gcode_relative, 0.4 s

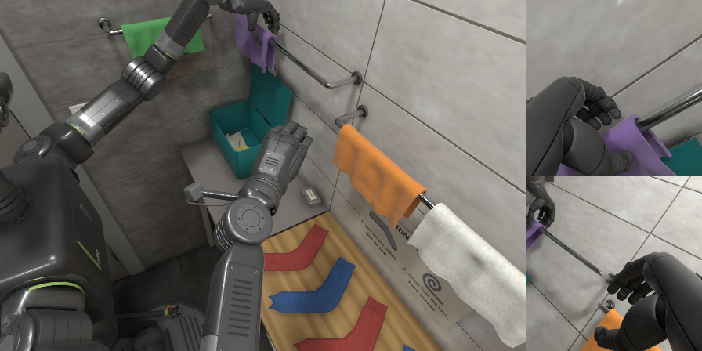R 484 -97 1354, 60 51 -62, 47 40 79, 43, tips 15 18 125, 21 75 126, 4 75 126, -13 77 121, -28 78 109. L 681 371 1378, 34 3 -94, -94 -7 -34, 40, tips 15 -19 124, 21 -74 125, 4 -74 125, -12 -75 121, -28 -77 110. Base. Camera 250 -476 1755, 30 61 -73, 90 -44 0

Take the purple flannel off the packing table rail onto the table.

T1 G91 G1 X0.0 Y0.0 Z0.0 A0.0 B0.0 C0.0 S42.8
T2 G91 G1 X0.0 Y0.0 Z0.0 A0.0 B0.0 C0.0 S35.4
T2 M100 (thumb) 0.2 -2.5 0.0
T2 M100 (index) 0.0 3.5 0.0
T2 M100 (middle) 0.0 1.9 0.0
T2 M100 (ring) 0.0 1.5 0.0
T2 M100 (little) -0.1 2.2 0.0
